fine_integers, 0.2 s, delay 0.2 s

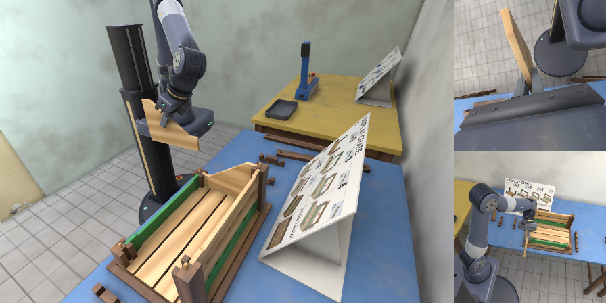R 245 -262 984, -54 -4 -84, -7 100 0, 9. Base. Camera 735 -723 1293, -41 72 -56, 88 48 -3
24503,-26181,98364,975,-25664,245,943,0,0,0

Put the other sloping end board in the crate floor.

26489,-27724,101189,-6222,-24991,-1891,43,5,3,0
